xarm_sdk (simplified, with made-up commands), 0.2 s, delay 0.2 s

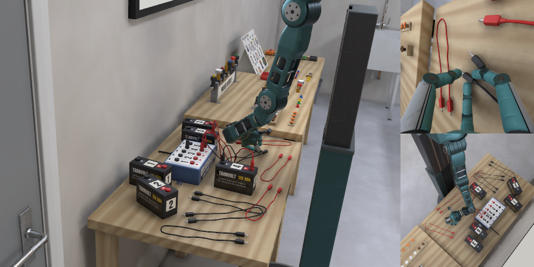R 210 -292 19, -27 -62 -74, 31 67 -67, 23, tips 0 -21 153, 16 9 151, -16 9 152. Base. Camera -56 1632 888, 25 -89 -39, -95 -30 6
arm.set_servo_cartesian([210.3, -291.8, 19.1, -137.6, 0.3, 155.9])
arm.set_gripper_position(131)
arm.move_thumb(0.0, -21.3, 152.9)
arm.move_index(16.4, 9.4, 151.4)
arm.move_middle(-16.4, 9.5, 151.6)
base.move(0.0, 0.0, 0.0)

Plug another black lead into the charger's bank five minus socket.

arm.set_servo_cartesian([209.1, -291.1, 15.9, -137.9, 0.0, 155.9])
arm.set_gripper_position(91)
arm.move_thumb(0.0, -15.3, 151.9)
arm.move_index(14.4, 8.5, 152.3)
arm.move_middle(-14.3, 8.4, 152.5)
